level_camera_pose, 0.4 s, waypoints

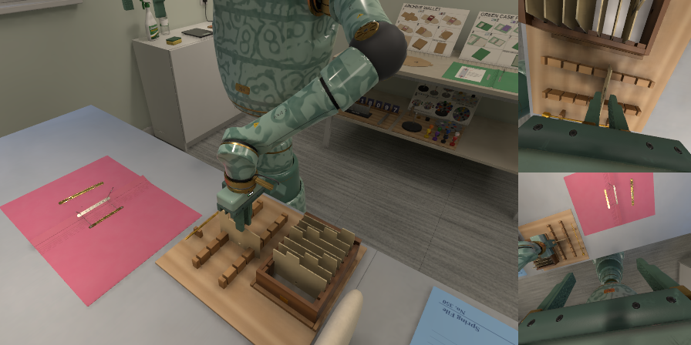R -247 120 725, 0 100 0, -76 0 65, 110. L -35 533 487, 0 100 0, -61 0 -79, 14. Base. Camera 1389, 0 62 79, 100 0 0
R438530431500600500424500565110 L491633372500600500439500421014 B500500500

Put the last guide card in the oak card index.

L491638372500600500439500421014
